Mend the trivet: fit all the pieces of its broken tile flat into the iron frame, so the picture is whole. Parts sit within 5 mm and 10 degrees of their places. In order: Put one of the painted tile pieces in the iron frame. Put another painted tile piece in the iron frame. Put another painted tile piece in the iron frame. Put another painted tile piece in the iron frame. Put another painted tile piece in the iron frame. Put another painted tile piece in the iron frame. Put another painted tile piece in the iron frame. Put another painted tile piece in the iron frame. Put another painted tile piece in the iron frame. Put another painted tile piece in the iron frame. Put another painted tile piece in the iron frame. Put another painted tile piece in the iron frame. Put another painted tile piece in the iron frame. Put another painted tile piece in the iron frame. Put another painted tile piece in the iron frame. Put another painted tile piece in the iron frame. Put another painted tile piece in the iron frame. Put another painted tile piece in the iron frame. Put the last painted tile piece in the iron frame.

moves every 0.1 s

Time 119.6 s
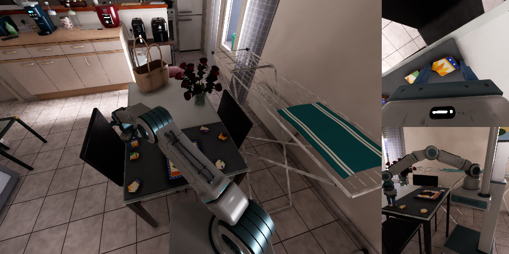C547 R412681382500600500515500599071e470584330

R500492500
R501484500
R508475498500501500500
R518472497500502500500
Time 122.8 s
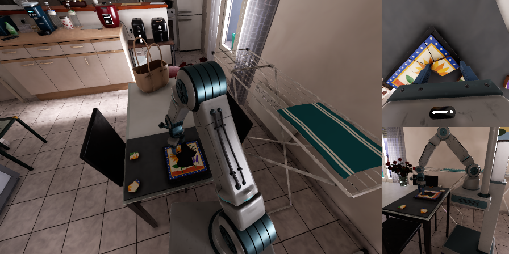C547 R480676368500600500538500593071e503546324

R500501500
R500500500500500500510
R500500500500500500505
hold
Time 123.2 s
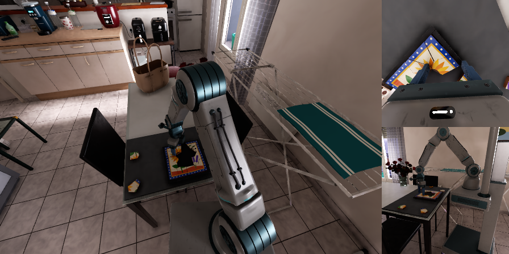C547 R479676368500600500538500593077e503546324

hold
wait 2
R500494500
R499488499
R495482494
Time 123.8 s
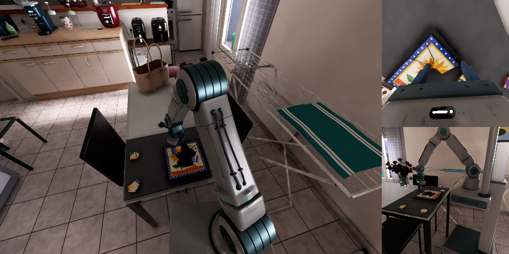C547 R479674368500600501538500593076e504545322

R488481487500501500500
R474486474500503500500
R462494462499505500500
R456500454499506500500
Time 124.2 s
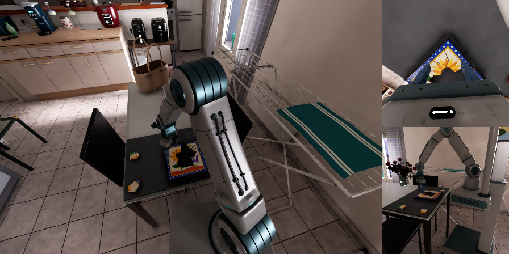C547 R470668359500600500541500591076e500541315

R456500453500506500500
R456500454500506500500
R455500454500506500500
R455503454499506500500
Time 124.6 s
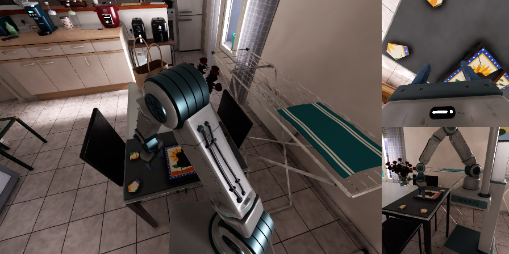C547 R452668340500600500549500587076e490540304

R456505454499505500500
R459508457500505500500
R464511462500505500500
R472512470500504501500
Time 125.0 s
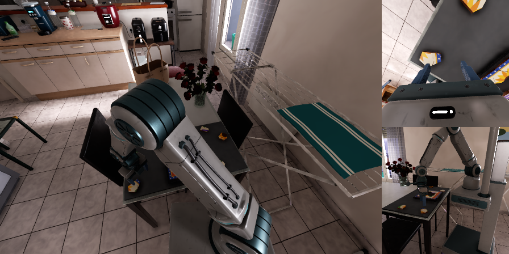C547 R435671323501600500555500583076e479543295

R479510479
R487508487500501500500
R493505492500501500500
R498503497
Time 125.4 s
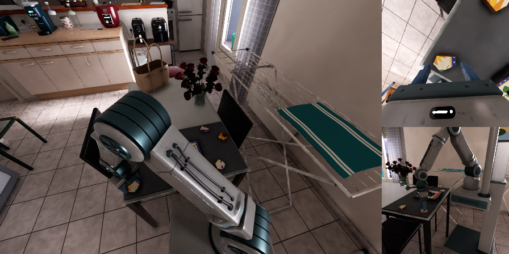C547 R429675317500600500557500582076e474546292

hold
R500500500
hold
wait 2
R500506500
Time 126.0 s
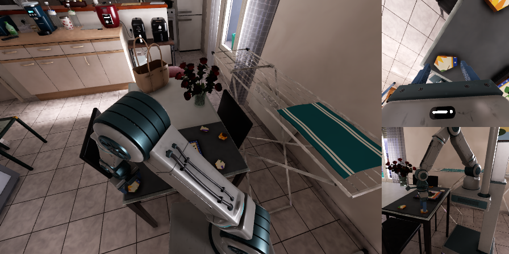C547 R428675317500600500558500582076e474546292

R499512501
R499514501
R500511501
R501507500
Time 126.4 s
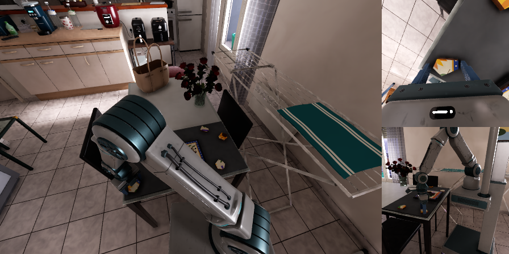C547 R428680317500600500558500582076e471549294

hold
R500501500
hold
R500500500500500500485
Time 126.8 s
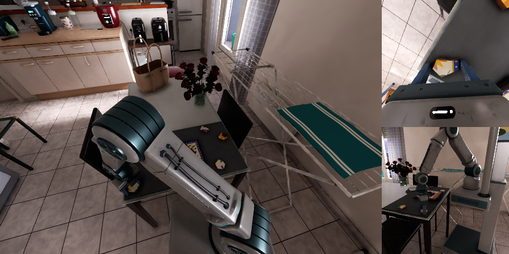C547 R428681317500600500558500582076e471550294

hold
hold
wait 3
R500492500
R501483501
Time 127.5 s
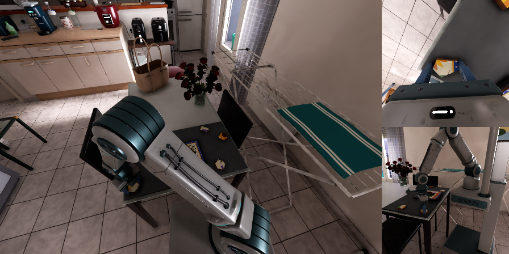C547 R428680317500600500558500582065e471549294

R506474505500498500500
R514472512500495500500
R530479527499488500500
R545488540499482500500
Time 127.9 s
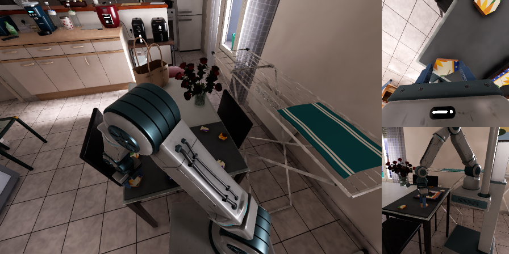C547 R432671320500600500553500585065e480542295

R554496547500478500500e532491528
R555498547500478500500
R554500546500478499500
R554500547500478500500
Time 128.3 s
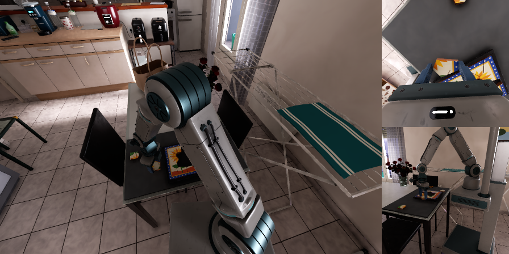C547 R456669341500600499522501598065e494539307

R554501546500478500500
R553502545501479500500
R549505543501480500500
R544507538500482500500
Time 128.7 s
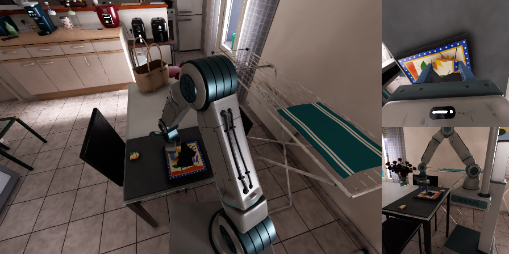C547 R477670359500600500492500600065e508540319

R535507530500486500500
R526506522500490499500
R515504513501493499500
R508503508
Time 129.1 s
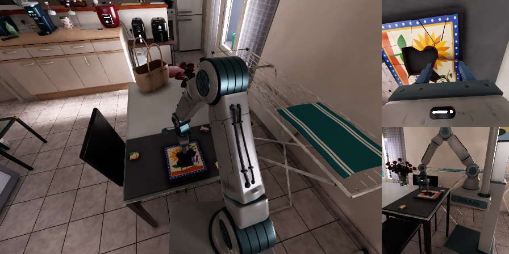C547 R488673368500600499477501597065e515543325

R504501503500499500500
hold
hold
hold
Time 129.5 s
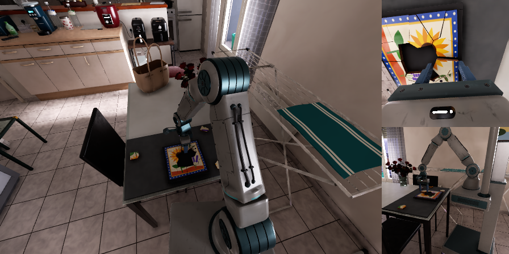C547 R489673369500600500475501597065e516544326

hold
R500501500500499500500
hold
R500503499500499500500
R500504499
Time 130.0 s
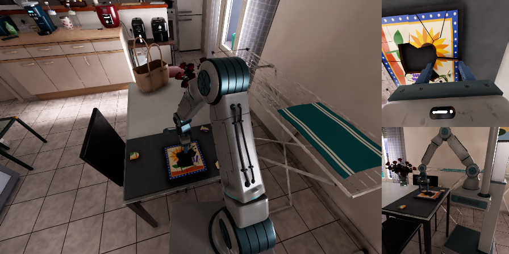C547 R489674369500600500474501597065e516544326

R500506500
R499505501
R498505502
R498504502
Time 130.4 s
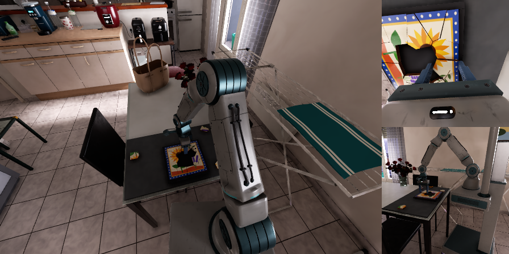C547 R489676369500600500474501597065e515545328

R499504501
hold
R500501500
R500501500500500500510
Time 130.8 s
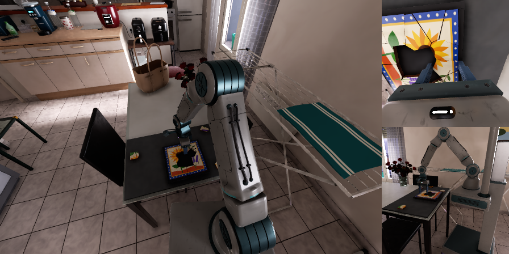C547 R489677369501600499474501597065e514546329

R500500500500500500505
R500500500
R500501500
hold
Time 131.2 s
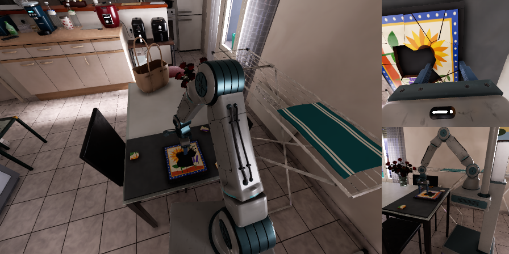C547 R489677369500600500474500597070e515546328

hold
hold
hold
hold
R500497500
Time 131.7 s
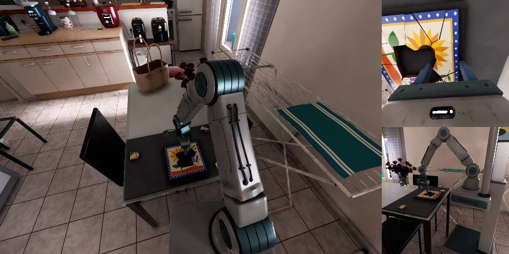C547 R489677369501600499474501597070e514546329

R501493499
R505487494
R512485486
R524488470
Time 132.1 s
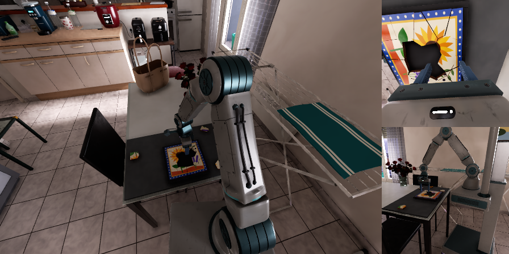C547 R491673367501600500474501597070e517542325

R534496456500500500460
R533504457500500500460
R525510468500499500460
R515511482499499500470
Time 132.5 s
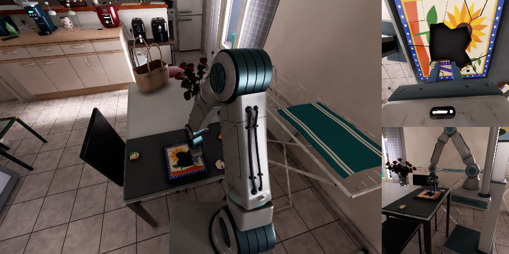C547 R503674350500600500473500596013e522536318

R508508490
hold
R500501499
R500500500
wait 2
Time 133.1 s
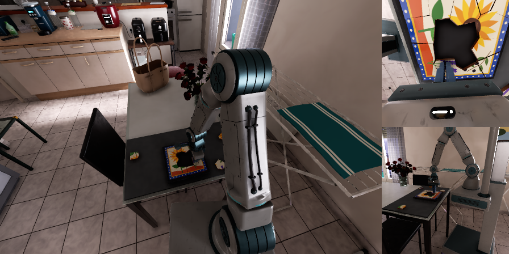C547 R505676348500600499473501596003e522537319

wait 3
R500501500
hold
R500501499
R500501498
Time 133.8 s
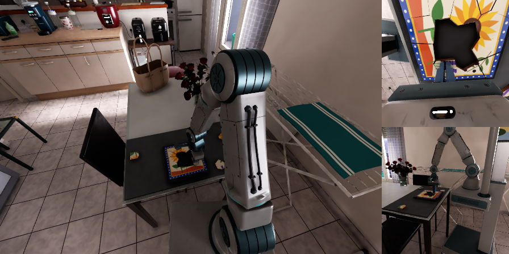C547 R505676348500600499473501596003e522537319

R501501498
R501501498
R501501498
hold
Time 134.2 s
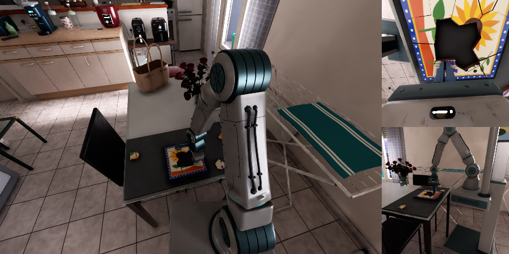C547 R505676348500600499473501596004e522537319

R500501499500500500500
hold
hold
R500495500
R502488500500501500500
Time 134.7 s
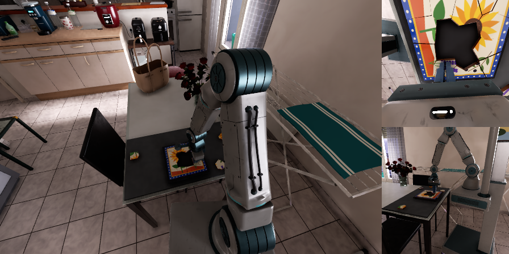C547 R505675348500600500473500596003e522537318

R508482499500503500500
R518481498500506500540
R537487498500512500540
R552495497500518500540
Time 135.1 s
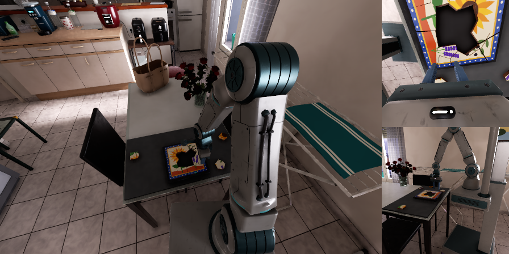C547 R512669347500600500482500598042e528532312

R557503496500520500524
R553507496500518500500
R541511496500514500500
R531514497500510500500
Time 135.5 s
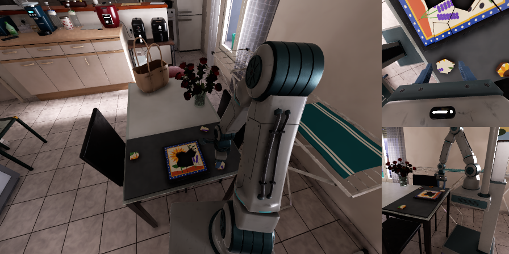C547 R534672345500600500509500600066e537532312

R518513498500506499500
R510509499500504499500
R504504500
hold
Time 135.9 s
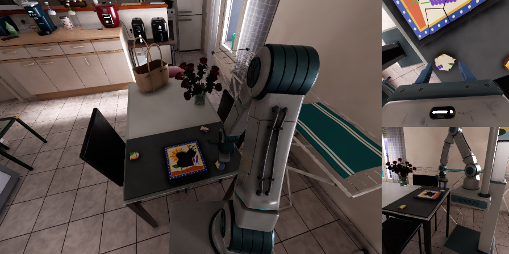C547 R538675345500600500514500599066e540534315

hold
hold
R500500500
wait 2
R500506500
R500512500500499500500
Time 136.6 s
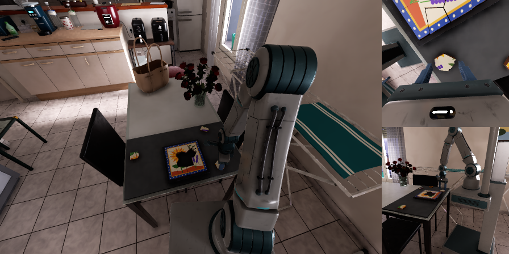C547 R538677345500600500514500599066e540535316

R500514501
R500511501
R500507500
R500504500
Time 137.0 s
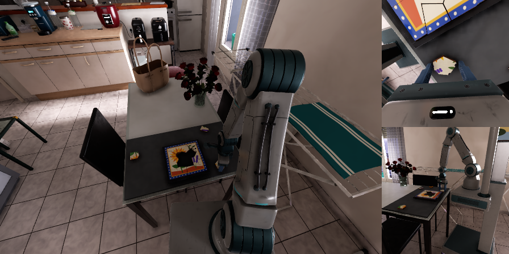C547 R538681345500600500513500599066e539538321

hold
hold
R500500500500500500487
hold
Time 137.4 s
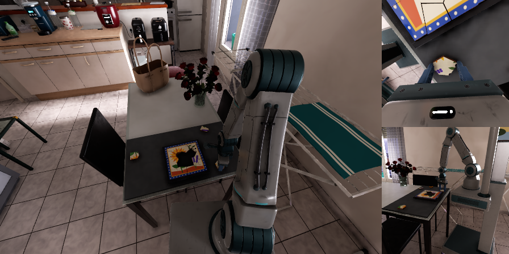C547 R538681345500600500513500599057e539538322

hold
hold
R500500500500500500496
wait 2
R500492500
R499483500
R493475502
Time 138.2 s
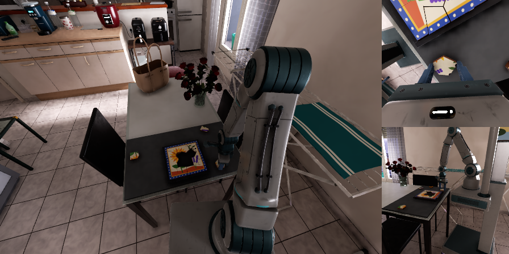C547 R538677345500600500513500599057e539536318

R484472506500501500500
R468479513
R455489518500501501500
R447497521
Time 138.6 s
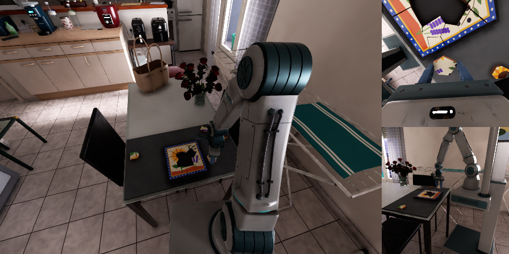C547 R527670350500600500514500599057e534532313

R446499521500502500500
R449503519
R455507517500501501500
R465508513500501501500
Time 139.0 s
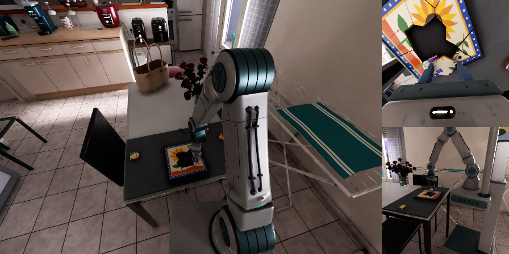C547 R507671357500600500516500599057e523536318

R475507510
R484506506
R492505503
R497502502
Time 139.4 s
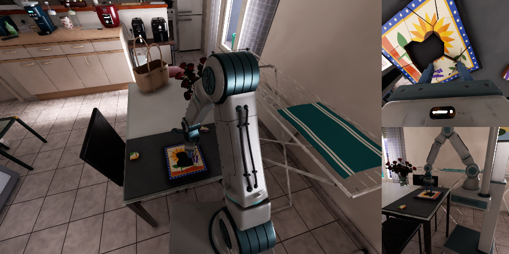C547 R499674361500600500517500599057e518539321

hold
hold
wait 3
R500501499
R500503499
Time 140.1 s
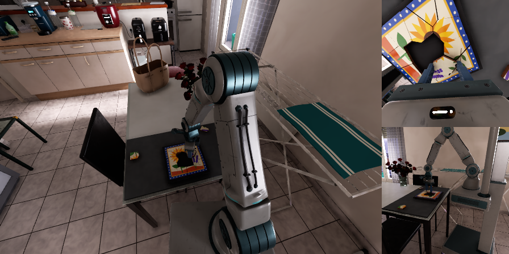C547 R499674361500600500517500599057e518539321

R500505500
R501505500
R502503501
R502502500
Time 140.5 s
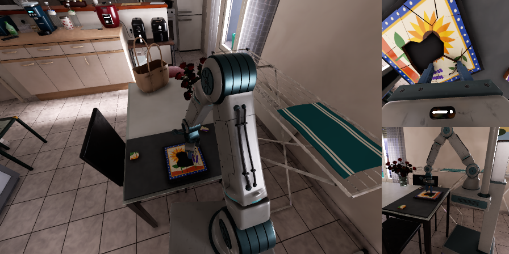C547 R499676361500600500517500599057e517541323

hold
R500501500
hold
R500500500500500500510
R500500500500500500505
